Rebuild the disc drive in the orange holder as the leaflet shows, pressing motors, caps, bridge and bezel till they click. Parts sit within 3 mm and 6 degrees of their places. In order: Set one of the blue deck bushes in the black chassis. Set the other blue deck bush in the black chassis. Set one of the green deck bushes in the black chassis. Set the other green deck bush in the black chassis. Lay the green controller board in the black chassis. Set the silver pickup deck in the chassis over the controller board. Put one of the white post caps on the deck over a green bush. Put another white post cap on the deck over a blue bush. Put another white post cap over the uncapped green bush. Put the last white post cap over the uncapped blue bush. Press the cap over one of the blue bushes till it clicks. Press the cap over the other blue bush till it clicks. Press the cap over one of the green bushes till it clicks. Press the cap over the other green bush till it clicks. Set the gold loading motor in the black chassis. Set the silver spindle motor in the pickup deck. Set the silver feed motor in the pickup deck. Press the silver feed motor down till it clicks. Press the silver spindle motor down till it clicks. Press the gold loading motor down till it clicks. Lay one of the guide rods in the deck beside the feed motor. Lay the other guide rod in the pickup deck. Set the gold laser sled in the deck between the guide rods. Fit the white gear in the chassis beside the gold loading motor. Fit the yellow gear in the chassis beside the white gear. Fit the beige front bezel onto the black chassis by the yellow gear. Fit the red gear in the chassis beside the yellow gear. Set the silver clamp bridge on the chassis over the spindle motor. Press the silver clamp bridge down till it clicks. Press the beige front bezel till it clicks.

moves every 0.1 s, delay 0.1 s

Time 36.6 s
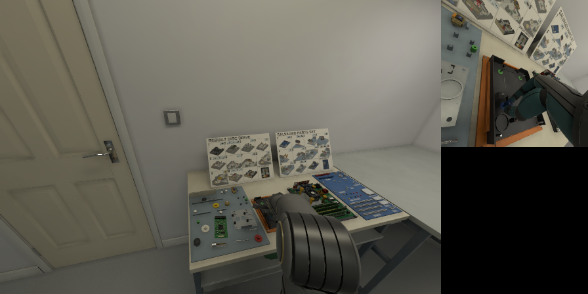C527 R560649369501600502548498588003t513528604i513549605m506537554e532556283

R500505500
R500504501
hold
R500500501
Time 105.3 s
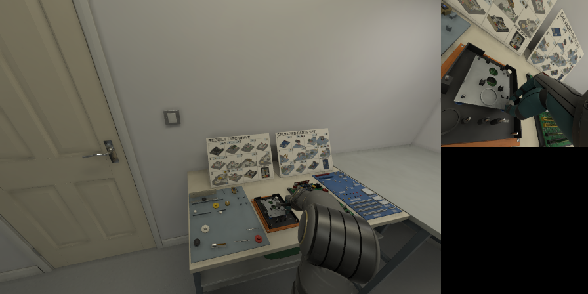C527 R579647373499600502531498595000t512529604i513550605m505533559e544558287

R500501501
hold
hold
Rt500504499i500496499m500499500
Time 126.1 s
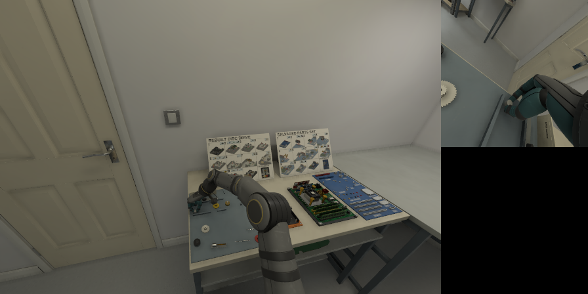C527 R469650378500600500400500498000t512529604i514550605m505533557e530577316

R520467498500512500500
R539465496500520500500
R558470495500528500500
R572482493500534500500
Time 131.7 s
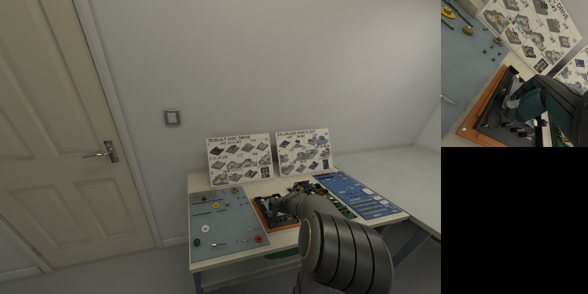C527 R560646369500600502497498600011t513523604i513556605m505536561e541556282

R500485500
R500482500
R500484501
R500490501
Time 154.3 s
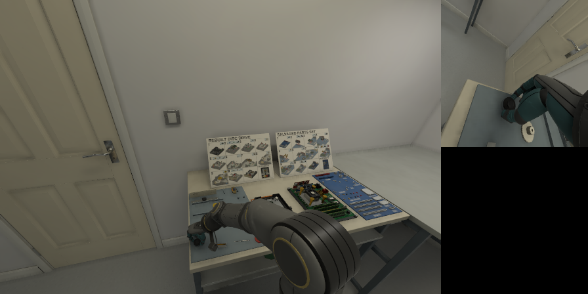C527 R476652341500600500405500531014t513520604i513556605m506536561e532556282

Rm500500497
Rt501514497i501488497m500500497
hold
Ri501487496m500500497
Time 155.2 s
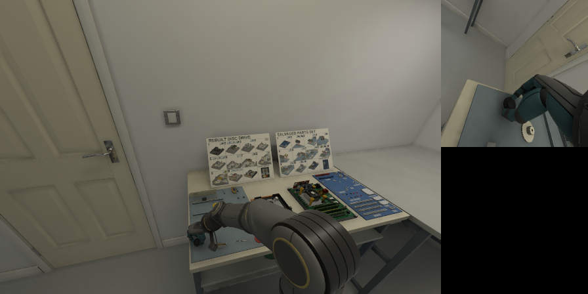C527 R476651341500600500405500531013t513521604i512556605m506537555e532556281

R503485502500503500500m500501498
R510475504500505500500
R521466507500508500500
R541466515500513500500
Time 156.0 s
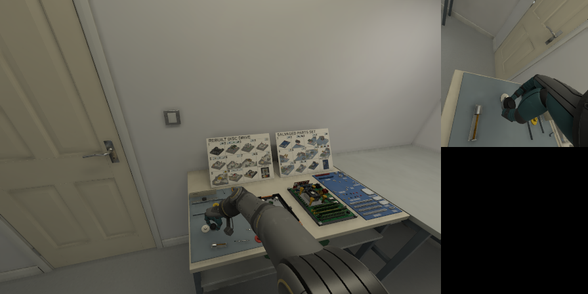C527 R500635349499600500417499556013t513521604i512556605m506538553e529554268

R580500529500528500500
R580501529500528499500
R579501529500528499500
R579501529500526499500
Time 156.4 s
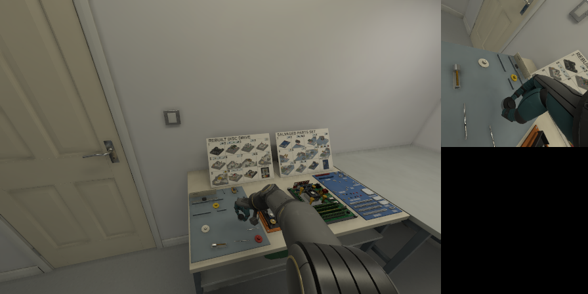C527 R525635358499600501438499578013t513521604i512556605m506538553e532554271

R579501529500525500500
R575504528501522500500
R567508525501518499500
R550516519501513499500
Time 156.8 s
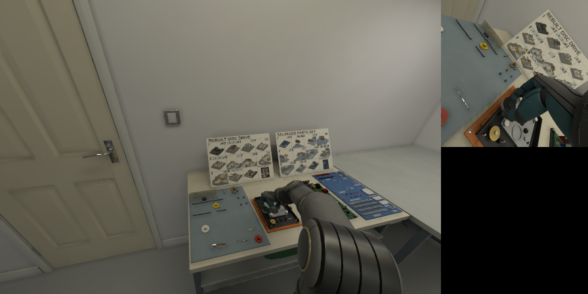C527 R557636369499600501468499595013t513521604i512556605m506538553e542556281

R533522513500509499500e522509517
R517520507500506499500
R508514504
hold
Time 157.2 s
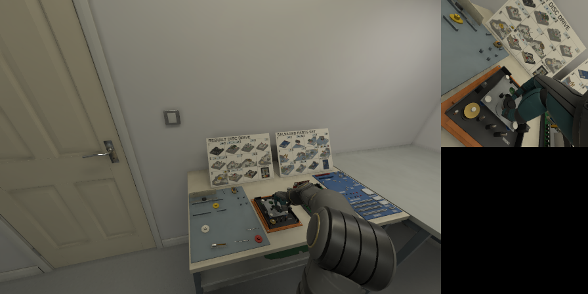C527 R569643373500600501479499598013t513521604i512556605m506538553e548559286

R500503501
hold
hold
hold
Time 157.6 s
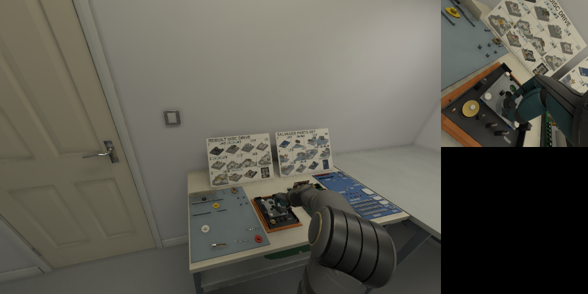C527 R569644374500600501480499598013t513521604i512556605m506538553e549559286

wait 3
R500501500t499513496
R500503500
R500505500499500501500
R500505500
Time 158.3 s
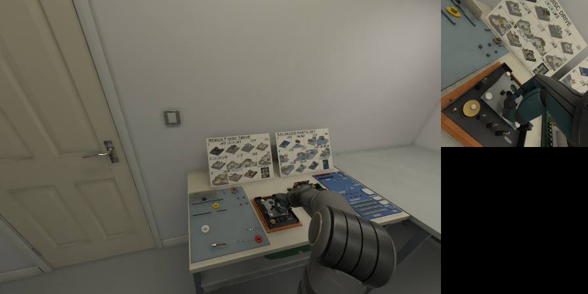C527 R569645374500600501479499598013t511521604i512556605m506538553e549559287

R501505500
R500504500t502513497
hold
R500501501
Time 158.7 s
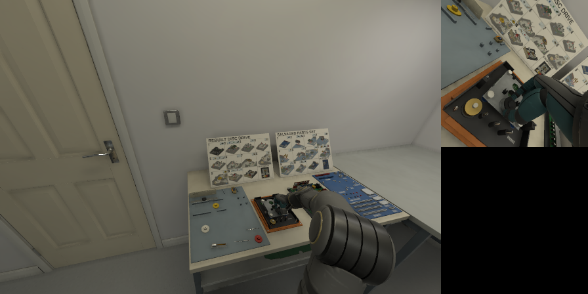C527 R569647373499600500479499598013t512521604i512556605m506538553e550560287

hold
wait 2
R500499500t501509498i501492498
Rt500502500i500498500
R500498500t500499500i500501500
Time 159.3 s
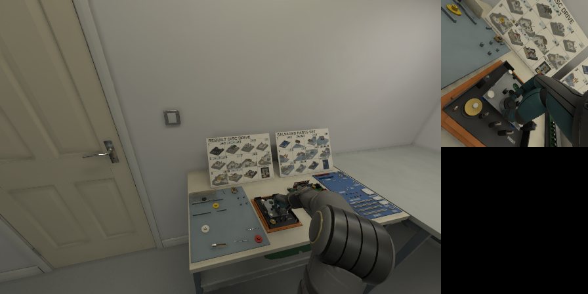C527 R569647374499600501479499598014t512521604i512556605m506538553e550560287

R500497500t500499500i500501500
R499492500500497500500t500498500i500502500
R496487499499493500500t500498500i500502500
R488480495499485499500t500495500i500505500m500499502
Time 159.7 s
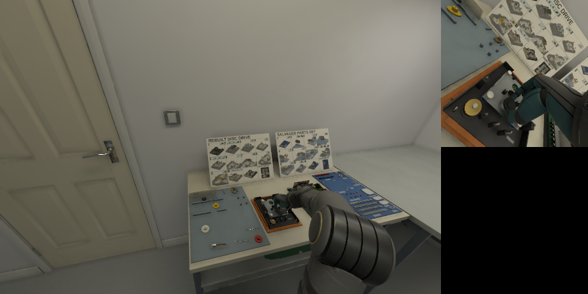C527 R569646373499600501479499598017t512519604i512558605m506538553e549560287

R477476490498476499500t500497500m500500505
R463480484497464499500t501498500m500500505
R453489479496455498500m500500505
R450495478497450497500m499500505
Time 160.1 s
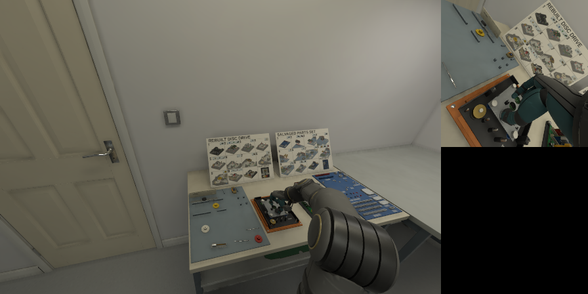C527 R559638369501600498446503584022t512515604i512563605m506537557e547558285

R451498478497448497500
R453500479497448497500
R455501480498448497500m500500501
R457500480499448496500
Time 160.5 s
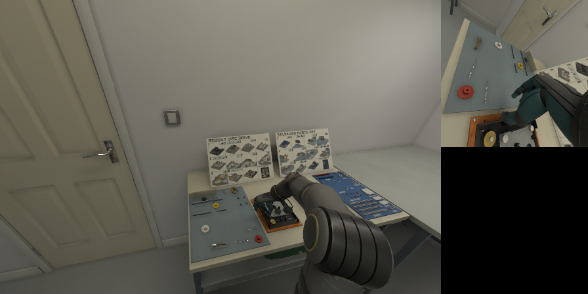C527 R542637361508600497406508534023t513515604i512563605m505537561e546559287

R458500480499448496500
R458500480500448496500m500500501
R458500480501448496500
R458500480502449496500
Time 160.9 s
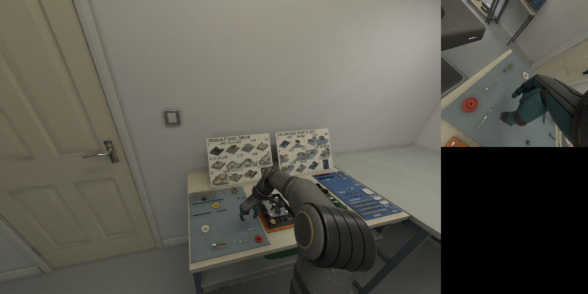C527 R528637355513599503404513477023t513515604i512563605m505537562e544559290

R457500480502449497500
R455500478502449497500
R454500477503449498500
R453501477503452498500
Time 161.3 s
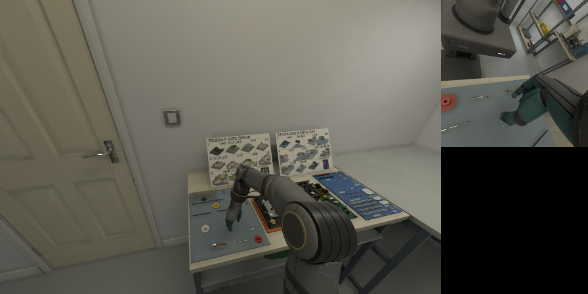C527 R510637347511598516446519418023t513515604i512563605m505537562e538560293

R454503478503457499500
R461509481503465500500
R470515485502474500500
R482515491501484500500
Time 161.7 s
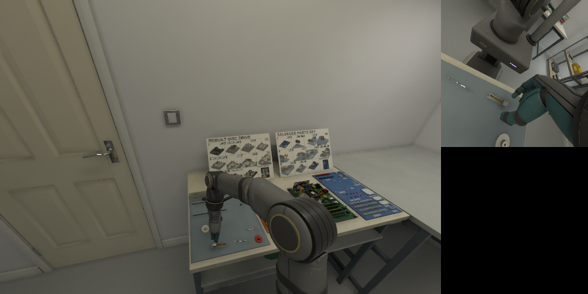C527 R494639339502597523494524403023t513515604i512563605m505537562e533560295

R491511496500491500500
R498505499
R500502500500499501500
hold
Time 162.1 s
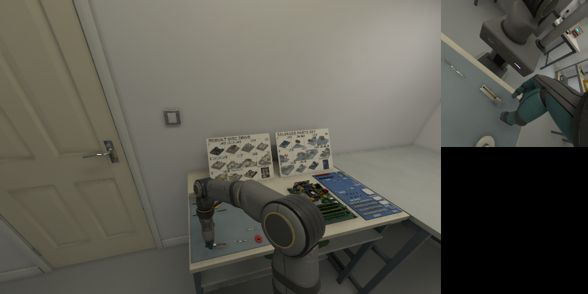C527 R490643338499597524506524403023t513515604i512563605m505537562e532561297

hold
hold
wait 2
R504507500500499500500t500505500i500494500
R506514499
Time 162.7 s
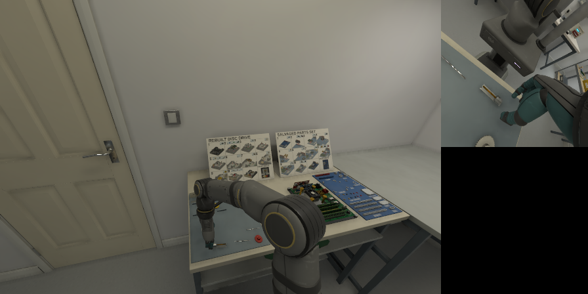C527 R490643338498597524505524403022t513515604i512563605m505537562e533561297

R507519499500499500500i500494500
R506518499t500504500
R504514500t500502500i500496499
R502510500t500507499i501492498m500500498
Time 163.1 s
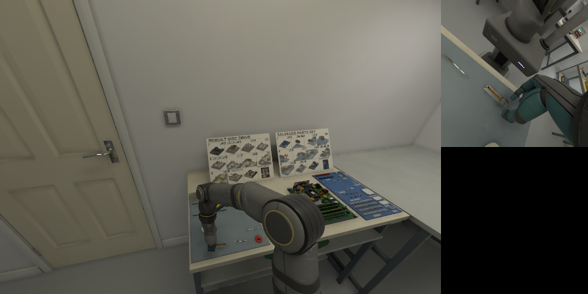C527 R492650337498597524507524403014t513521604i512557606m505537562e533562299

Rt500499500i500499500m501500500
Rt500503499i500497499m500500499
Rt500499501i500504501m500500501
hold
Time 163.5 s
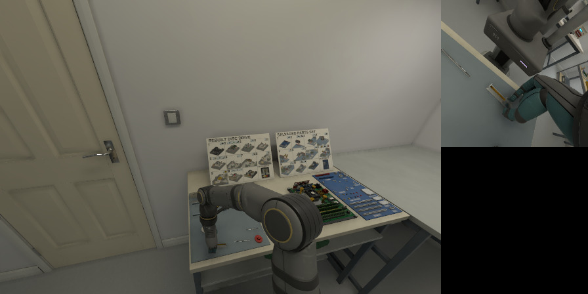C527 R492652337498597524507524403009t513523604i513553604m505537562e533563299

hold
hold
hold
Rt500505500i499499501
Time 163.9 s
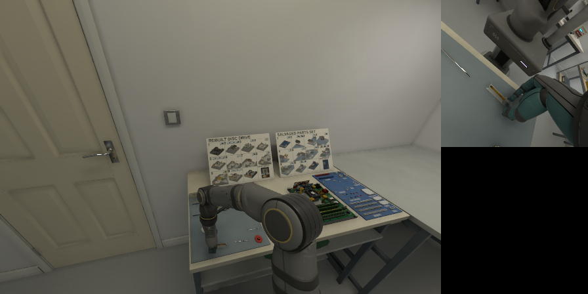C527 R492651337498597524507524403011t513523605i513554605m505537562e533563299

Rt500507499i500497500
Rt500507499i500496500
R501501501t500506500i501494500
Rt500502499i500498499
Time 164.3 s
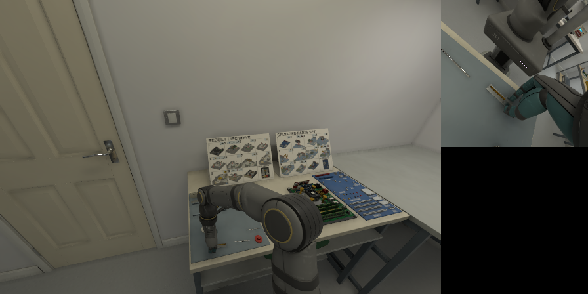C527 R492651337498597524507524403004t513528605i513552606m505537562e533563299

Rt501506498i501494498m500500499
Rt501510496i501491496m500500497
Rt501511496i501490496
R500500500m500500497
R500500500i502490497m500500497
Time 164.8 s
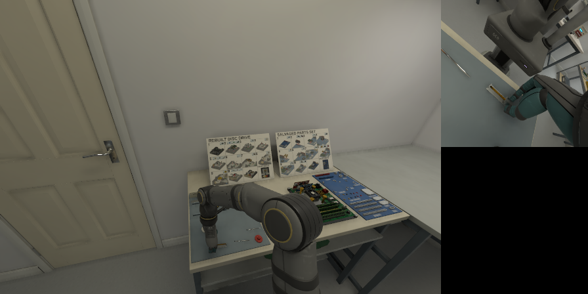C527 R493652337498597524507524403003t513529604i513551605m505537559e533563299

Rt501510497
Rm500500497
hold
hold
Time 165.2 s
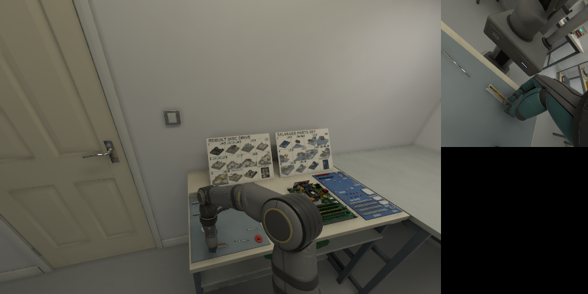C527 R492652337498597524507524403003t513529604i514551605m505537556e533563299

Rm499497499
hold
hold
Rm500498501
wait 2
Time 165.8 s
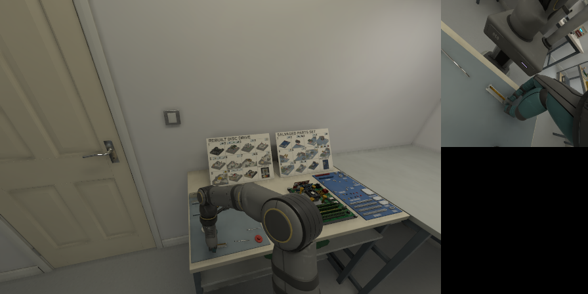C527 R492652337498597524507524403001t513529604i514551605m505533556e533563299

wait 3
R500498500
R501496500
R501491501500503500500
R503486502500508500500
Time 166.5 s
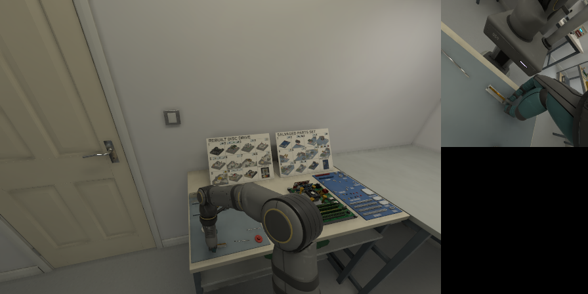C527 R492651337498597524506524403001t513529604i514551605m505533556e533562298

R506477504500518500500
R512471507500528500500
R521469511500539500500
R530471516500548500500
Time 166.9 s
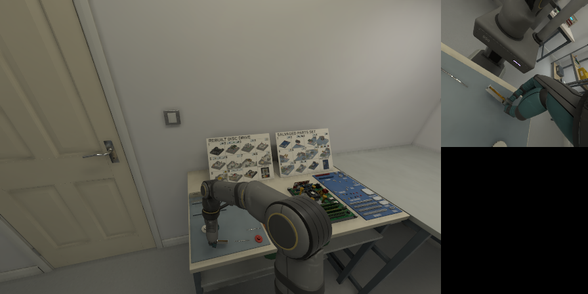C527 R495642339505597524482524405001t513529604i514551605m505533556e535559292

R535479519500553500500
R537488520500554500500
R536495520500555500500
R536498520500555500500
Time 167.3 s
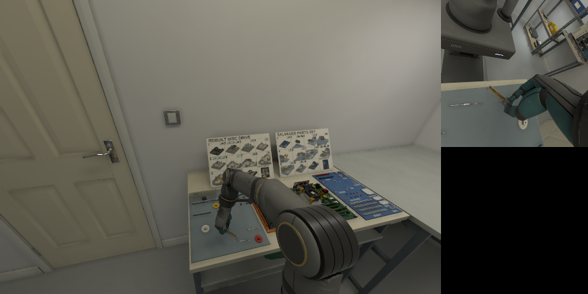C527 R508635345518597516426524437001t513529604i514551605m505533556e536557285

R534500520500554500500
R534500519500554500500
R533500518500554500500
R533500518500555500500
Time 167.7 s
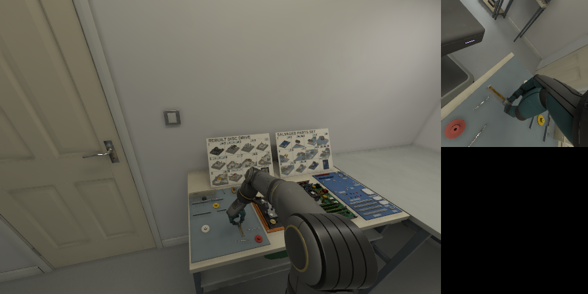C527 R521635352524597500403524499001t513529604i514551605m505533556e537556281

R532500517500554500500
R533500518500554500500
R533499517500555500500
R533499517500555500500
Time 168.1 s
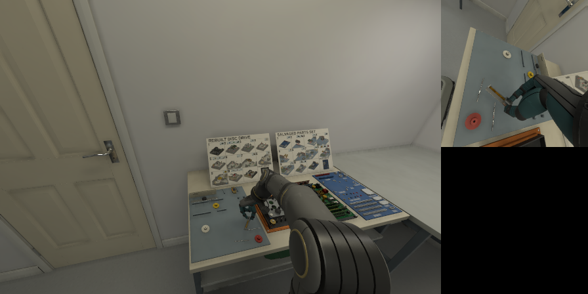C527 R533635357518597484425524562001t513529604i514551605m505533556e537555279

R533499517500555499500
R533500517500554499500
R534500517501554499500
R534500517501555500500
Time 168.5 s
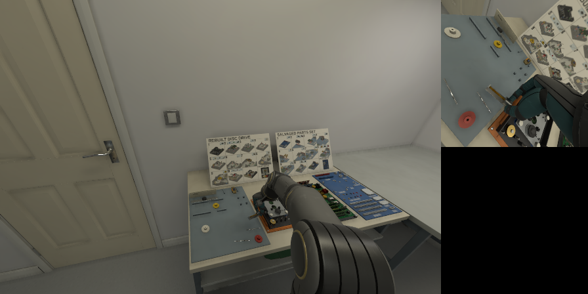C527 R545635363504597475483525595001t513529604i514551605m505533556e537555279

R536500518500555500500
R537500518500555500500
R540500519500555499500
R541501519500554499500e511511528
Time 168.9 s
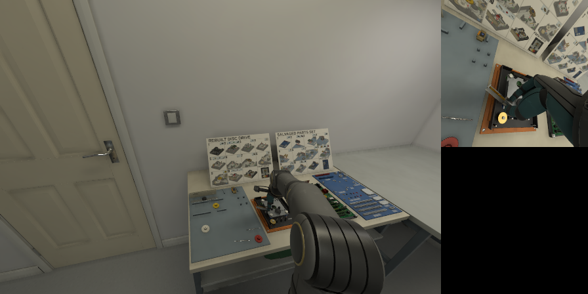C527 R558635369487597479549525584001t513529604i514551605m505533556e539557285

R541505519500552499500
R539509518500547499500
R531516515500539499500
R523521510500530499500
